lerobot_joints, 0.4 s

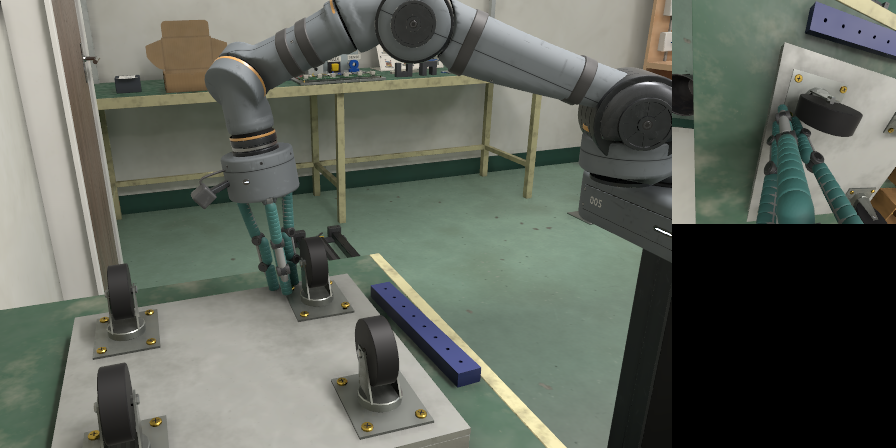R joints -24 50 60 55 -25 87 71, 611 -124 827, -13 8 -99, -84 52 15, 20. Torso joints 696. Base. Camera 754 651 1215, -26 -90 -36, -96 29 -2
{"j1.pos": -24.3, "j2.pos": 49.6, "j3.pos": 60.2, "j4.pos": 54.8, "j5.pos": -24.6, "j6.pos": 87.4, "j7.pos": 70.5, "grip.pos": 15, "t1.pos": 695.8, "forward.pos": 0.0, "left.pos": 0.0, "turn_left.pos": 0.0}

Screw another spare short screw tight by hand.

{"j1.pos": -24.7, "j2.pos": 45.7, "j3.pos": 57.6, "j4.pos": 60.4, "j5.pos": -28.3, "j6.pos": 81.8, "j7.pos": 34.8, "grip.pos": 15, "t1.pos": 695.7, "forward.pos": 0.0, "left.pos": -0.1, "turn_left.pos": 0.0}
